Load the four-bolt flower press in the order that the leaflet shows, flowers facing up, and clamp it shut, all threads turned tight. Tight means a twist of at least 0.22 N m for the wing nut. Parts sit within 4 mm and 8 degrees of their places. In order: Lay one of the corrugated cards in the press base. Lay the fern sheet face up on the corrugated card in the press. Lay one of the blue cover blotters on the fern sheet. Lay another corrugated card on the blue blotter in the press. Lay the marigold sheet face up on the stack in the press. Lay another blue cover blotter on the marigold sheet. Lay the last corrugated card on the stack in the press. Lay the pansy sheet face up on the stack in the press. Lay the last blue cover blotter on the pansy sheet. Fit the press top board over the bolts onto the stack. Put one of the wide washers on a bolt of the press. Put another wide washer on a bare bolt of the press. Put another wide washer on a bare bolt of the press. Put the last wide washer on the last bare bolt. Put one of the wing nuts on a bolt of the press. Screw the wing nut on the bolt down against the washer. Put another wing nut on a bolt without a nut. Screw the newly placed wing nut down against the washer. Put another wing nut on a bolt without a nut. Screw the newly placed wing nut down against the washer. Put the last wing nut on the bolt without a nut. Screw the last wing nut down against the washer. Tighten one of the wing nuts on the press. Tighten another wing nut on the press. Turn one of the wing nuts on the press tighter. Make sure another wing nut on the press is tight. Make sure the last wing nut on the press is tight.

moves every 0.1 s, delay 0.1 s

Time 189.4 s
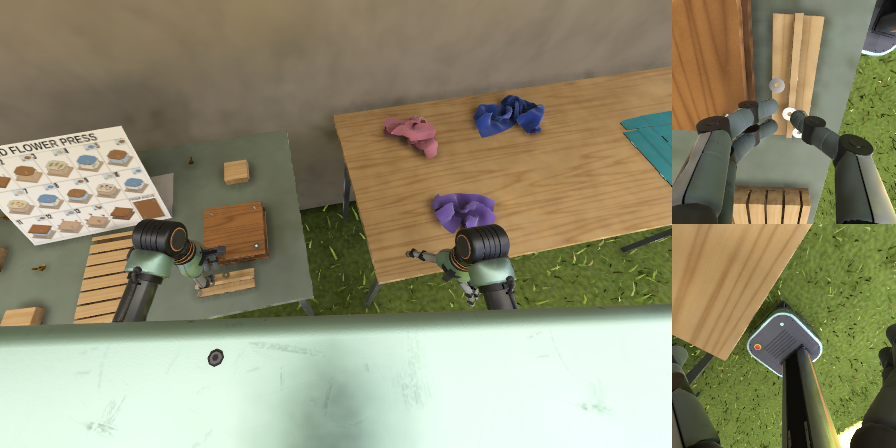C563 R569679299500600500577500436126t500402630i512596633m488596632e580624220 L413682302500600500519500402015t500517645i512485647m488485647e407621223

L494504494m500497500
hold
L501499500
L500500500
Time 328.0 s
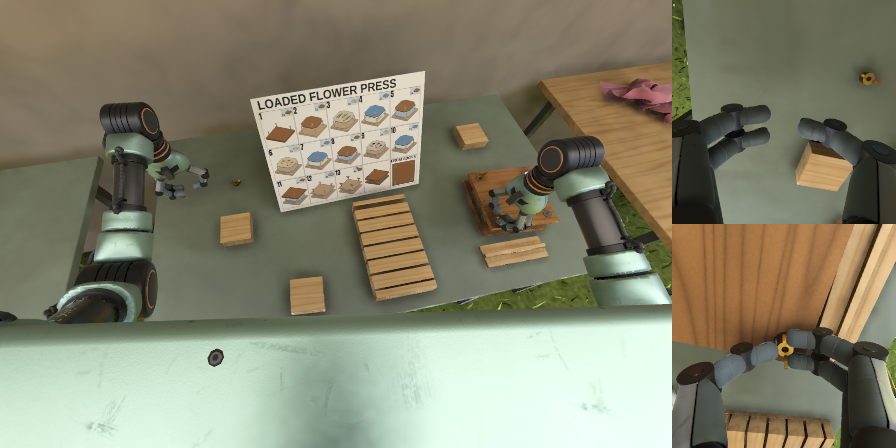C563 R606656332500600500539500408006t500486630i512509631m488510631e614607253 L402654351500600500592500538024t500521630i512480631m488480631e410614274

R501494498500453500500t500493500i500508500m500508500
R500498499500446500500t500496500m500507500
R500499500500444500500
R500499499500444500500
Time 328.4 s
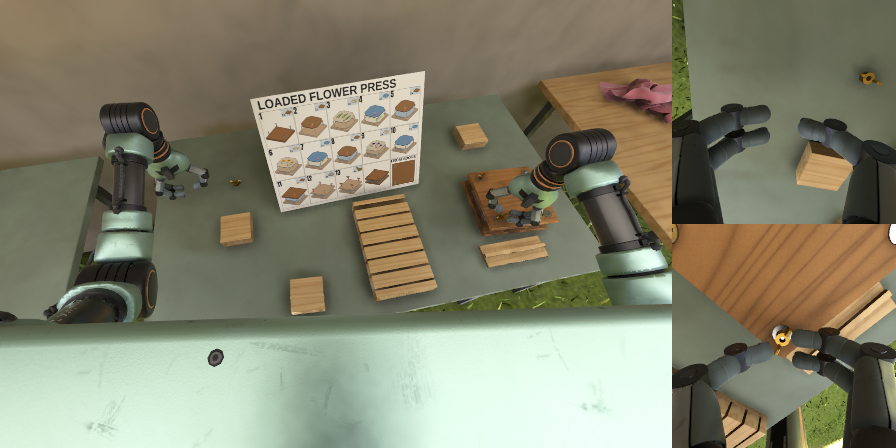C563 R606651332500600500582500443016t500481630i512514631m488515631e616605254 L402654351500600500592500538024t500521630i512480631m488480631e411614274

R499499499500444500500
R499499499500445500500m500501500
R500499499500444500500
R500499499500445500500
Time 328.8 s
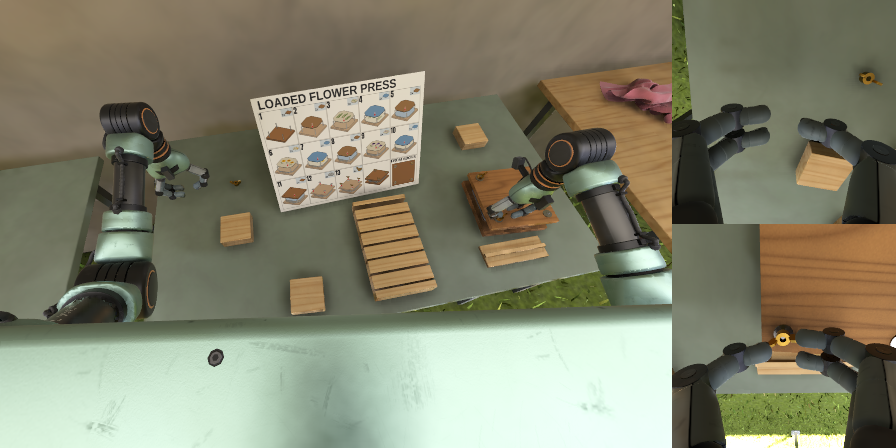C563 R606651332500600500594500534020t500481630i512518631m488518631e616605254 L402654351500600500592500538024t500521630i512480631m488480631e410614274

R500499499500445500500
R500499499500444500500
R500499498500443500500
R499499498500445500500
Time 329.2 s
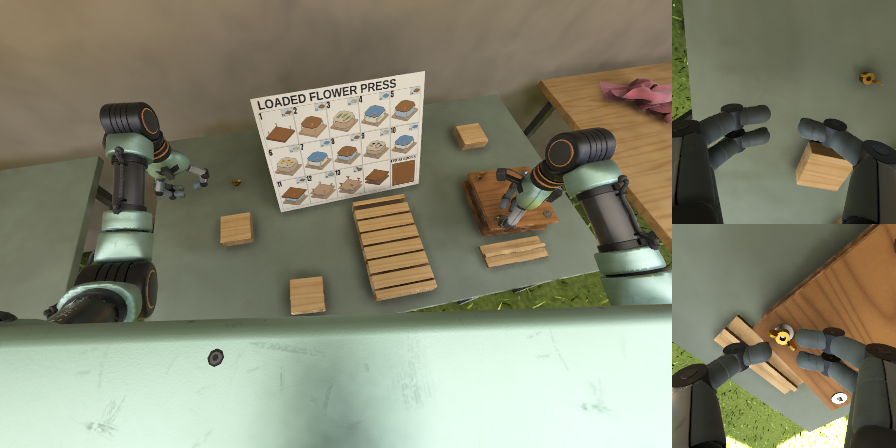C563 R606651332500600500538500593020t500481630i512518631m488519631e616605254 L402654351500600500592500538024t500521630i512480631m488480631e410614274

R499499499500444500500
R500499499500444500500
R500499499500444500500
R500499499500444500500
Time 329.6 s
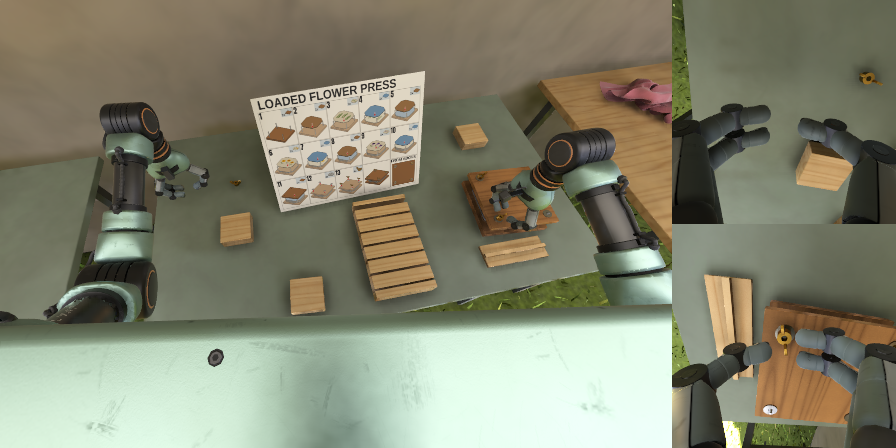C563 R606651332500600500457500591020t500481630i512518631m488519631e616605254 L402654351500600500592500538024t500521630i512480631m488480631e411614274

R500499499500443500500
R500499499500443500500
R500499499500443500500
R500499499500444500500
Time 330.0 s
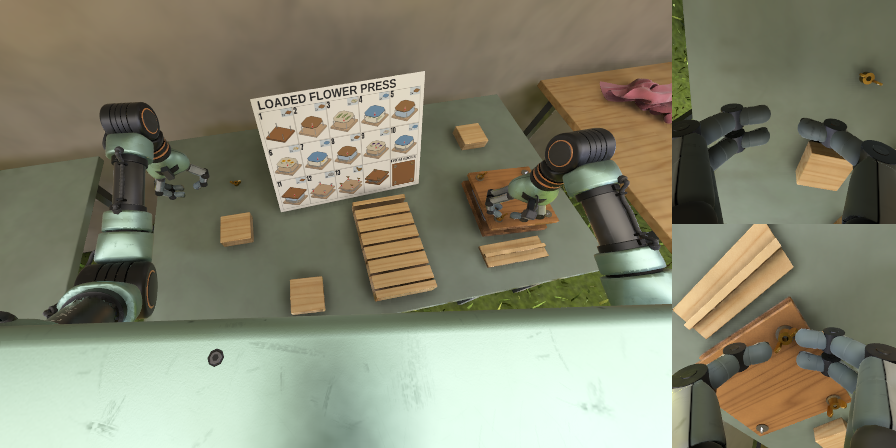C563 R606651332500600500404500529020t500481630i512518631m488519631e616605254 L402654351500600500592500538024t500521630i512480631m488480631e411614274

R500499499500445500500
R499499499500444500500
R499498499500444500500
R500498499500443500500
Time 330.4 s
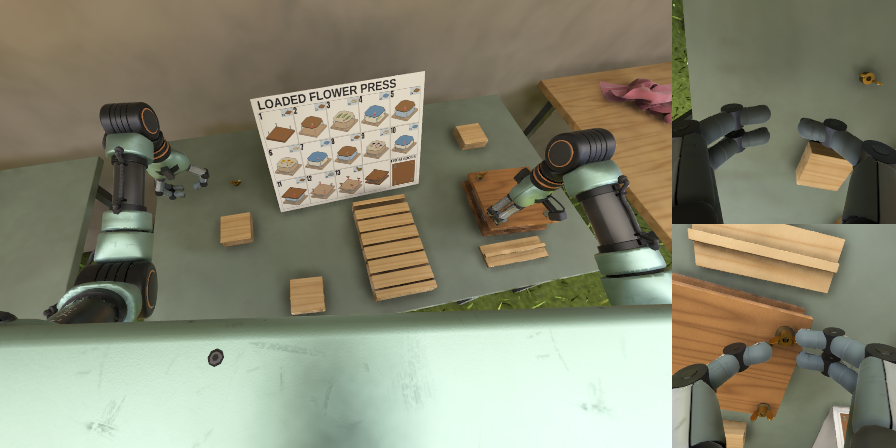C563 R606652332500600500414500449020t500481630i512518631m488519631e616605254 L402654351500600500592500538024t500521630i512480631m488480631e410614274

R500499499500445500500
R500500499500445500500
R500505499500458500500
R500512499500478500500
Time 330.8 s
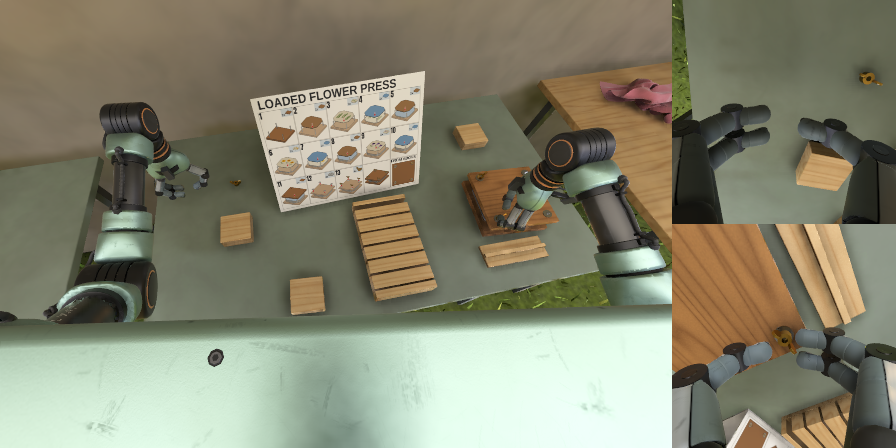C563 R606651332500600500481500402020t500481630i512518631m488519631e616605254 L402654351500600500592500538024t500521630i512480631m488480631e410614274

R499512498500491500500
hold
R500500499
hold
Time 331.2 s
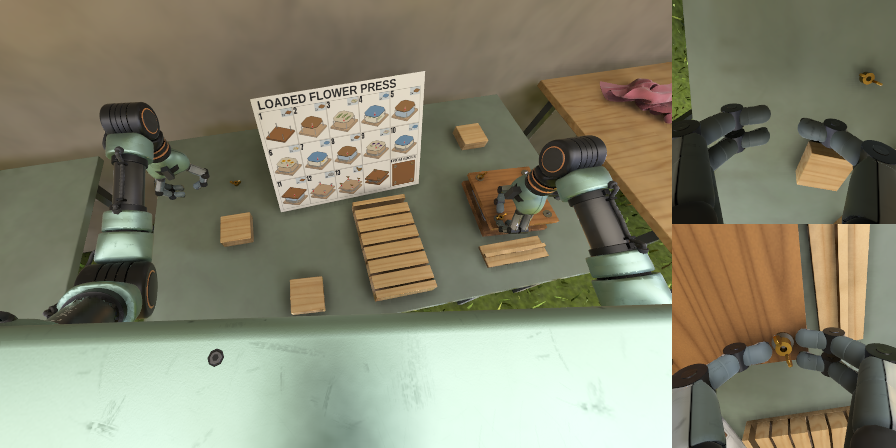C563 R606656332500600500502500400020t500481630i512518631m488519631e614607253 L402654351500600500592500538024t500521630i512480631m488480631e411614274

Rt500502500i500498500m500498500
Rt500505500i500495500m500495500
R500499499500501500500t500505500i500495500m500495500
R500499499500502500500t500504500i500494500m500495500
Rt500503500i500494500m500495500
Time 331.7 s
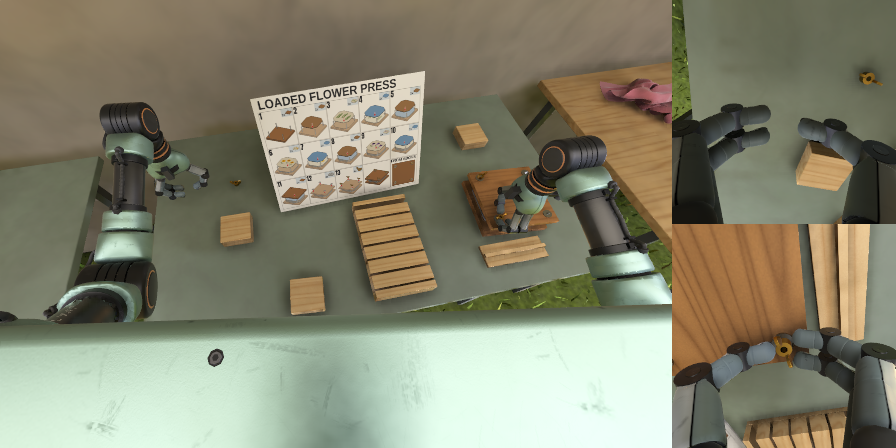C563 R606656332500600500501500400013t500484630i512514631m488515631e614607253 L402654351500600500592500538024t500521630i512480631m488480631e411614274

R499498499501501500500t500503500i500494500m500495500
R499498499501502500500t500498500i500494500m500500499
R500499499500502500500i500494500
R500500499500502500500t500503498i500499499m500496498
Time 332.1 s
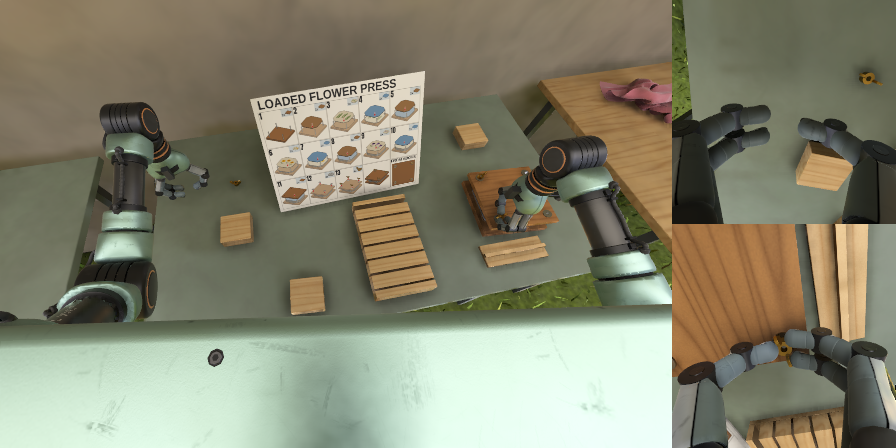C563 R606655332500600500499500400007t500486630i512509631m488513632e615607253 L402654351500600500592500538024t500521630i512480631m488480631e410614274

R499499500500517500500t500507496i500498497m500493497
R499499499500539500500t500509495i500497496m500491496
R500499499500553500500t500507496
R500499499500556500500t500507497i500496498m500491496
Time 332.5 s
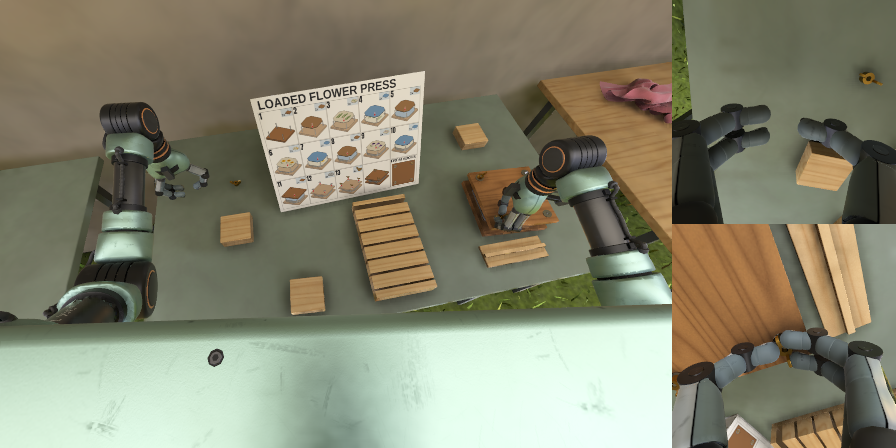C563 R606656332500600500470500405004t500488628i512505629m488512631e614607253 L402654351500600500592500538024t500521630i512480631m488480631e410614274

R500499499500556500500
R500499499500555500500t500508496m500490495
R500499500500557500500i500495497
R500499500500556500500
